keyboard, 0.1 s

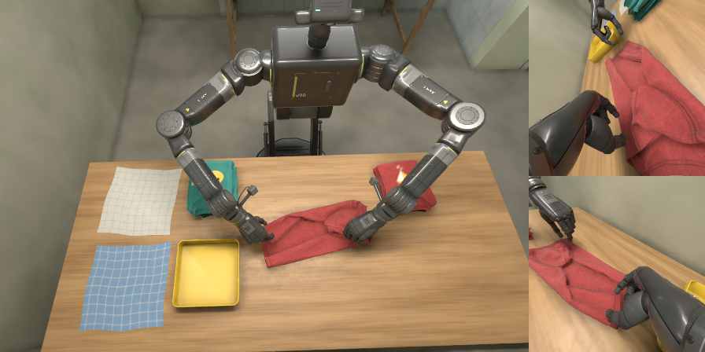R 5 1002 256, 41 88 23, 50 -1 -86, 20, tips 15 22 124, 15 72 126, 6 43 74, -10 40 66, -21 39 59. L 312 1008 241, 6 99 -16, 94 0 35, 20, tips 15 -23 124, 15 -71 125, 6 -44 74, -10 -40 66, -21 -39 59. Base. Camera 1074, -1 91 42, 100 1 0

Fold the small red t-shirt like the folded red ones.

L> a4 r3 s2 i1 q1
